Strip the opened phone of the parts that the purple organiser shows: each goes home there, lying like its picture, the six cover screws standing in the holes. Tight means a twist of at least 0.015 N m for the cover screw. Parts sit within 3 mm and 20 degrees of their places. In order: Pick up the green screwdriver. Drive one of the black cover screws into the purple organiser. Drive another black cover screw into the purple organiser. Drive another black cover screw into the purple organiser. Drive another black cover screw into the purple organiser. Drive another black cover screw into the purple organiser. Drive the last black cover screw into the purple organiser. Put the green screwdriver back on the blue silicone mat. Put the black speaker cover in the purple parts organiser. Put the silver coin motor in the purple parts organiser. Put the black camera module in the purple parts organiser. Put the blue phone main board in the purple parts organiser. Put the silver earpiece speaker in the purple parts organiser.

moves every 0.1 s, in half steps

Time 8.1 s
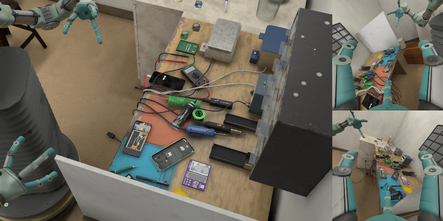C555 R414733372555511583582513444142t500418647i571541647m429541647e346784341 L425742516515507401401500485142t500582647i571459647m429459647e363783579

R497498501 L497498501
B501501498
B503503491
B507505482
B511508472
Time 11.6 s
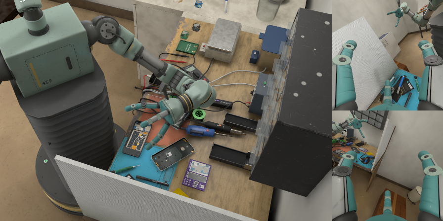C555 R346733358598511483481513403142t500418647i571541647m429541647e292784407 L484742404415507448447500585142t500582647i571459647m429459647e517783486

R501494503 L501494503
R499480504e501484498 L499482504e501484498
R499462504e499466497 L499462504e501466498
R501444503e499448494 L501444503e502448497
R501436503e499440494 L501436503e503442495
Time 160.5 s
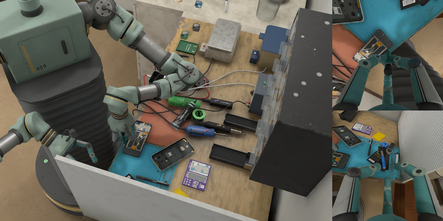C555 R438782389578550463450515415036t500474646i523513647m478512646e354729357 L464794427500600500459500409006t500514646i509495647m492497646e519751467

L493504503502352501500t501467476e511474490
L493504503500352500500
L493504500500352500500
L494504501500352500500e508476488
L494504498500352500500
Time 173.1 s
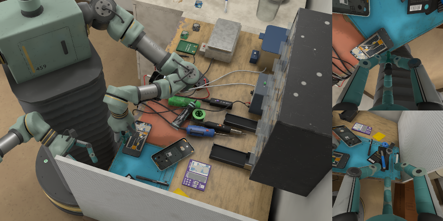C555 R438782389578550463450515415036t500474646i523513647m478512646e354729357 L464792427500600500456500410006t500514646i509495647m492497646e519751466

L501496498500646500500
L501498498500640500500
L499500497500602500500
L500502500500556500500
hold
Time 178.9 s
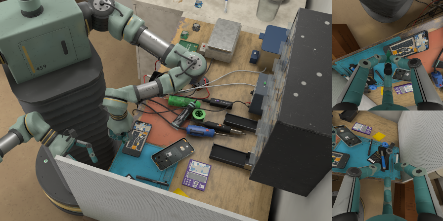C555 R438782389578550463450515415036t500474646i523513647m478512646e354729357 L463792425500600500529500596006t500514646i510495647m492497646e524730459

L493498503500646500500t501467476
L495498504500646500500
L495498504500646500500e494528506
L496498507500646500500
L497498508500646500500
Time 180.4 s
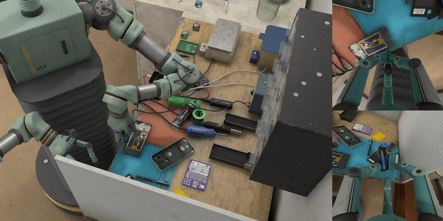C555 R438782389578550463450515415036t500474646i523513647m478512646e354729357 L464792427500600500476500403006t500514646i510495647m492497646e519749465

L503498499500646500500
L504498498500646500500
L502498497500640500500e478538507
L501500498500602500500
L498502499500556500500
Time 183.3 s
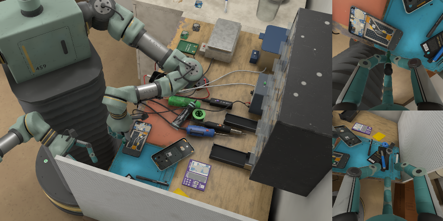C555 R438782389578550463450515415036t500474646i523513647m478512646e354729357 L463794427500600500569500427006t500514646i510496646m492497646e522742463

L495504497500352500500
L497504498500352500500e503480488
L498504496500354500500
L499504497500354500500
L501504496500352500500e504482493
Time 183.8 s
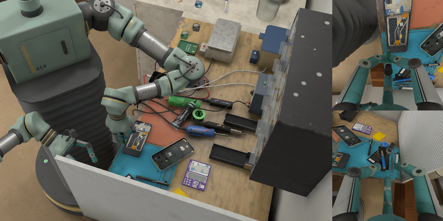C555 R438782389578550463450515415036t500474646i523513647m478512646e354729357 L462794426501600500597500525006t500514646i510496646m492497646e523736460

L502504497500352500500
L503504499499352502500
L503504499499352502500e506484499
L504504501499352502500
L504504501500352500500
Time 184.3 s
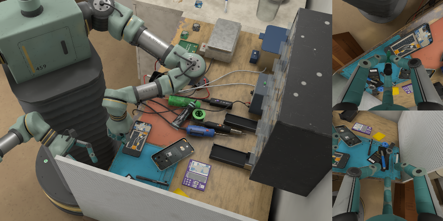C555 R438782389578550463450515415036t500474646i523513647m478512646e354729357 L463794425500600500525500597006t500514646i510496647m492497646e524731459

L506504502500352500500e504486501
L505504503500352500500
L504504505500352500500
L503504507500358500500e506486502
L504498505500396500500
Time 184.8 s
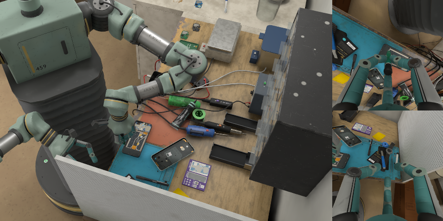C555 R438782389578550463450515415036t500474646i523513647m478512646e354729357 L464794425500600500427500569006t500514646i510496647m492497646e525727458

L501492506500442500500
L501488503
L499484502t501468478i471525471m524520478
L499484502t501473484i477522479m517516486
L499484502t501474484i479522480m516516486
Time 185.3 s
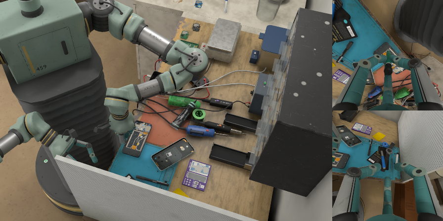C555 R438782389578550463450515415036t500474646i523513647m478512646e354729357 L465792425500600500413500548006t500514646i510496647m492497646e525724458

L498488503t501474484
Lt501472483m516516486
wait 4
Lt501472482i478521480
hold
hold
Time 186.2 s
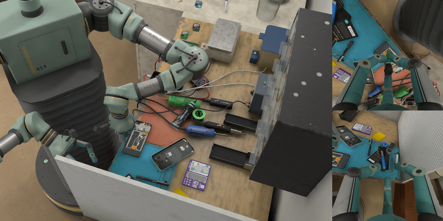C555 R438782389578550463450515415036t500474646i523513647m478512646e354729357 L464791425500600500413500549007t500514646i510496647m492497646e525723458

hold
L505474496500546500500
L515454488500592500500e506488509
L543452471499622502500e514502530
L569472456500620500500t501469480i475523477m520517483e516520541
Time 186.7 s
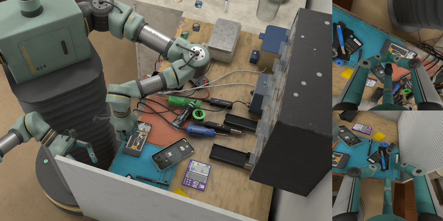C555 R438782389578550463450515415036t500474646i523513647m478512646e354729357 L468785422500600500446500584007t500514646i510496647m492497646e526722459

L593490446500614500500t501466475i470525470m525520477e516528546
L601496439500614500500t501466475i469525468m527521475e511530538
L604498439500614500500t501466476
L604498439500616500500t501467476
L602498438498616499500t501467476
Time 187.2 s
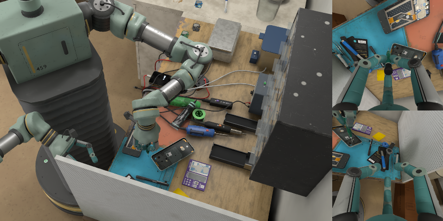C555 R438782389578550463450515415036t500474646i523513647m478512646e354729357 L490784409499600501525500597006t500514646i510496647m492497646e529727467

L602496438498618499500
L604496439498618499500e485532486
L606496440498620499500
L603498440498620499500
L603498440498618499500
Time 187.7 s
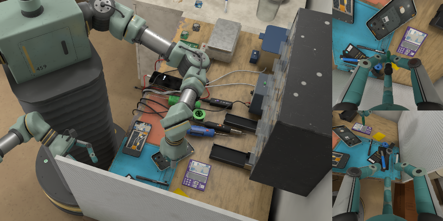C555 R438782389578550463450515415036t500474646i523513647m478512646e354729357 L512784396499600500590501544006t500514646i510496647m492497646e526733465

L589510448498612496500e465540455
L564536463499604497500e460554462
L534550481499580497500
L513542494499548497500
L501522498
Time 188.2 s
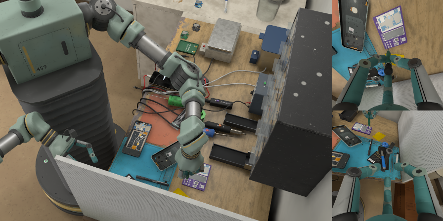C555 R438782389578550463450515415036t500474646i523513647m478512646e354729357 L524792389500600501599500486006t500514646i510496647m492497646e520742459

L498510499t501471481i475523476m520518482
Lt501474484i479521480m516516486
L497502501t501474484
Lt501474484
Lt501472482i478521480
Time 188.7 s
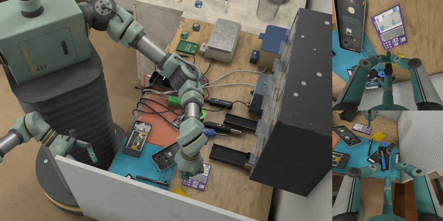C555 R438782389578550463450515415036t500474646i523513647m478512646e354729357 L524793389500600500599500485007t500514646i510496647m492497646e520743459

hold
Lt501472483
Lt501473483
hold
L497494501t501472482
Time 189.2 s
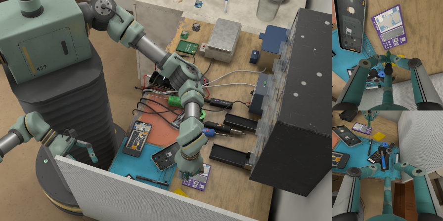C555 R438782389578550463450515415036t500474646i523513647m478512646e354729357 L524793389500600500599500485007t500514646i510496647m492497646e520743459

hold
Lt501472483
hold
hold
Lt501472482
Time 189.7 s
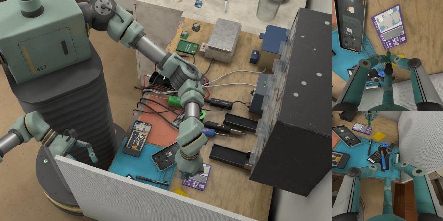C555 R438782389578550463450515415036t500474646i523513647m478512646e354729357 L523793389500600500599500485007t500514646i510496647m492497646e520743459

hold
hold
hold
hold
hold
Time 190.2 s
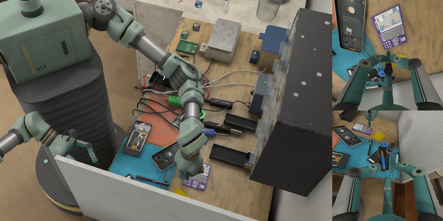C555 R438782389578550463450515415036t500474646i523513647m478512646e354729357 L523793389500600500599500485007t500514646i510496647m492497646e520743459

hold
hold
hold
hold
hold
L496498502
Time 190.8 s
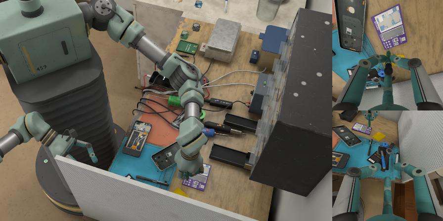C555 R438782389578550463450515415036t500474646i523513647m478512646e354729357 L523793389500600500599500485007t500514646i510496647m492497646e520743459

L496502502
L495504504
L498506503
L498506503
L499506502
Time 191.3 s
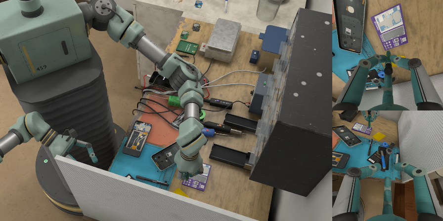C555 R438782389578550463450515415036t500474646i523513647m478512646e354729357 L523794389500600500599500485007t500514646i510496647m492497646e519744459

L497504501
L497504501
hold
hold
Lt501470480i475523477m520517483
Lt501467477i472524472m524519478
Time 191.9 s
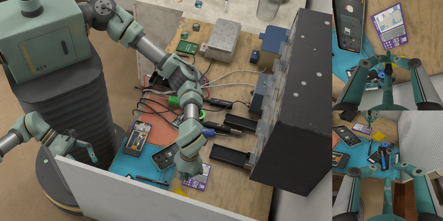C555 R438782389578550463450515415036t500474646i523513647m478512646e354729357 L523795389501600500599499485007t500514646i510496647m492497646e519744459

Lt501466475i469525468m527520474
Lt501466476m527520475
Lt501466476
L498498503t501467476
L497498505
L495496504
L495496504t501468479i471524472m524519479
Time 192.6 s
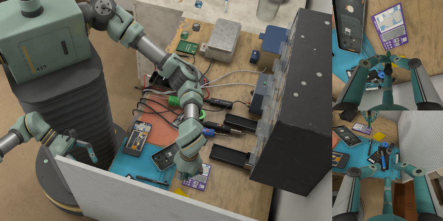C555 R438782389578550463450515415036t500474646i523513647m478512646e354729357 L523795389500600500599500485006t500514646i510496647m492497646e519744459

Lt501473484i478521480m517516486
L495494504t501474484m516516486
L493494503t501474484
L492494505t501472482
L493490503t501471482
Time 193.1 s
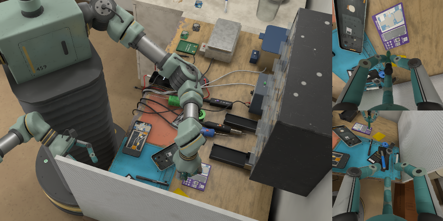C555 R438782389578550463450515415036t500474646i523513647m478512646e354729357 L522795390500600500599500485007t500514646i510496647m492497646e519744460

L493486503t501472482
L496480502t501472482
L496478502t501472483
L499482502t501472482
hold
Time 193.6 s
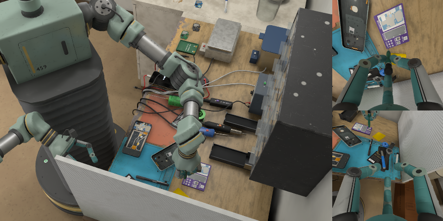C555 R438782389578550463450515415036t500474646i523513647m478512646e354729357 L521792390500600500599500485007t500514646i510496647m492497646e520742460

hold
hold
L491472506500546500500
L479452515500592500500
L445452533500630500500e506502516
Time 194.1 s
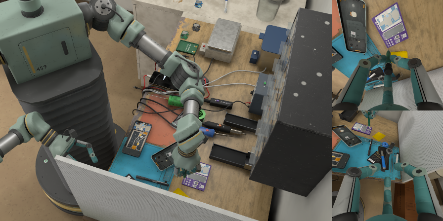C555 R438782389578550463450515415036t500474646i523513647m478512646e354729357 L521790390500600500596500473007t500514646i510496647m492497646e521741460

L410472554500640500500t501471481i476522478m519517484
L382490569500642500500t501468479i473523475m522518481
L374496573500642500500t501467476i470524470m525520476
L369498573502642501500t501466476i469525468m527521474
L369498573502640501500t501466476m527521475
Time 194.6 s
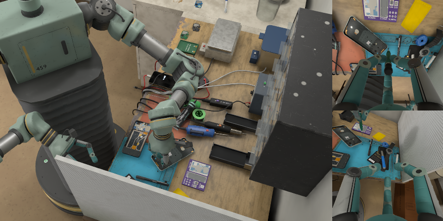C555 R438782389578550463450515415036t500474646i523513647m478512646e354729357 L499785403501600499517499401006t500514646i510496647m492497646e522745467

L369498570502640501500t501466476e493510496
L372498569502640501500e491506485
L373498568502642501500e488498471
L377502565502638501500e479506463
L402520551502626501500e475520472
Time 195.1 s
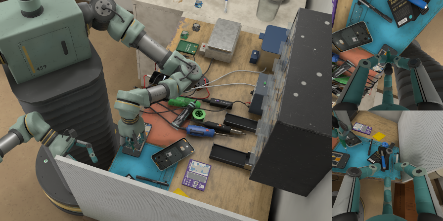C555 R438782389578550463450515415036t500474646i523513647m478512646e354729357 L472785418500600499424500435006t500514646i510496647m492497646e520746464

L432540535502608501500
L466542519502570501500
L485530509500536500500
L498514503t501468478i471524472m524519478
L499508502t501473483i478521480m517516486
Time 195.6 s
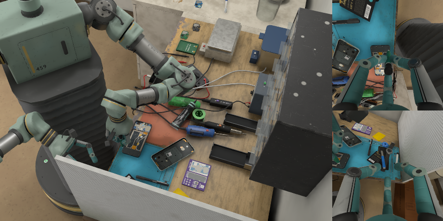C555 R438782389578550463450515415036t500474646i523513647m478512646e354729357 L463792422500600500402500480006t500514646i510496647m492497646e516754463

Lt501474484i479521481
Lt501474484
L499498502t501472482m517516486
Lt501471481
Lt501471482
Lt501472483
L499498502t501472483
Lt501472482i478521480
L501500503t501471482
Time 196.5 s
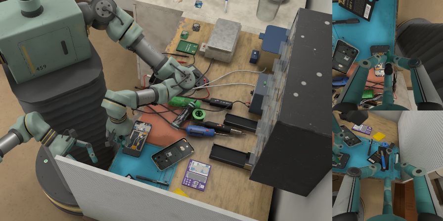C555 R438782389578550463450515415036t500474646i523513647m478512646e354729357 L463793422500600500402500480007t500514646i510496647m492497646e515754464

Lt501471482
Lt501471482
Lt501472482
hold
Lt501472482
Lt501471482
Lt501471482
Lt501472482
hold
Lt501472482
Lt501471482
L497498501t501471482
L497500501t501472482
L497504501
L499506502t501472482
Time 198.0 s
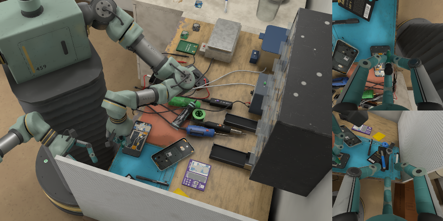C555 R438782389578550463450515415036t500474646i523513647m478512646e354729357 L463794422500600500402500480007t500514646i510496647m492497646e515755464

Lt501471482i478521481
L499504502t501469480i475522477m521518482
Lt501467477i472524473m524519478
Lt501466475i469525468m527521474
Lt501466476i469525469
L501504503500478500500t501466476
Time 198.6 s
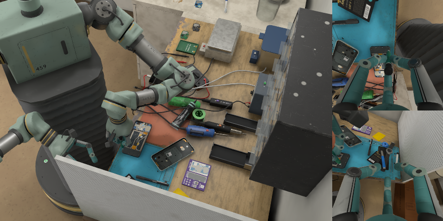C555 R438782389578550463450515415036t500474646i523513647m478512646e354729357 L463794422500600500402500480006t500514646i510496647m492497646e515755464

L499504504500434500500t501466476
L498504506500390500500e513480499
L496504507500364500500
L496504507500356500500e513474494
L497504505502352501500e512472493
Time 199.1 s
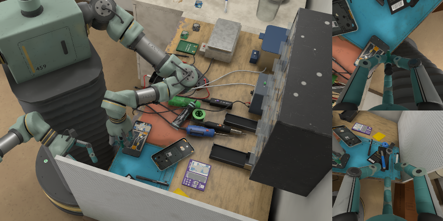C555 R438782389578550463450515415036t500474646i523513647m478512646e354729357 L463794423500600499439500421006t500514646i510496647m492497646e518750463

L497504505502352501500
L496504502500352500500
L493504503500352500500e509474489
L494504501500352500500
L494504501502352501500e505478489
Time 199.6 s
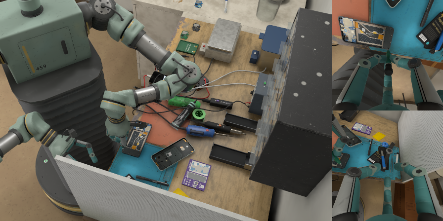C555 R438782389578550463450515415036t500474646i523513647m478512646e354729357 L462794423500600500540499408006t500514646i510496647m492497646e520743460

L496504499500354500500
L496504499500354500500e504482491
L497504498500354500500
L498504499501352503500
L499504497499352502500e504480493
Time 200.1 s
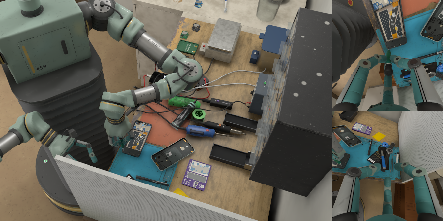C555 R438782389578550463450515415036t500474646i523513647m478512646e354729357 L461794422500600500600500501006t500514646i510496647m492497646e521737458

L501504498500352500500
L501504498500352500500
L501504498502352501500e503482495
L502504501499352502500
L503504502500352500500
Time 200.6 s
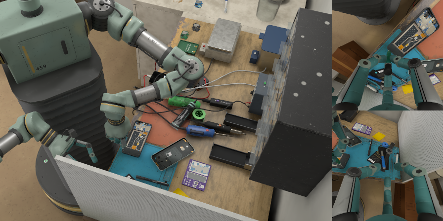C555 R438782389578550463450515415036t500474646i523513647m478512646e354729357 L462794421500600500556500583006t500514646i510496647m492497646e522732456

L503504502500352500500t501466476m526521475e506482499
L504504501500354500500t501466476
L503504502499354502500t501466476e505488503
L505504503500352500500t501466476
L504504505500352500500t501466476e507490504
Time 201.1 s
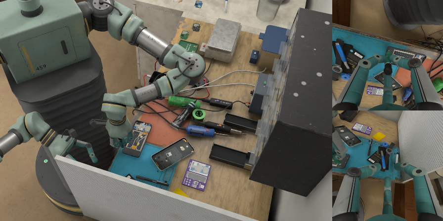C555 R438782389578550463450515415036t500474646i523513647m478512646e354729357 L462794421500600500445500584006t500514646i510496647m492497646e523727455

L504500505500374500500t501466476
L501494506498418499500t501466476
L501492506t501466476
Lt501468477i470524471m524520477
L499494502t501473482i477521479m518517485
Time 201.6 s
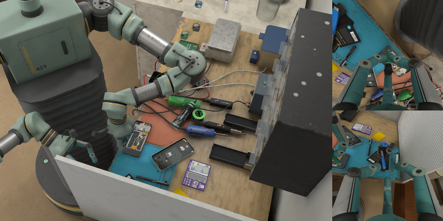C555 R438782389578550463450515415036t500474646i523513647m478512646e354729357 L463793422500600500414500550006t500514646i510496647m492497646e524724455

Lt501474484i478520481m516516487
Lt501474484
Lt501472482m517516486
L497496501500522500500t501471482
L497494501500566500500t501471482
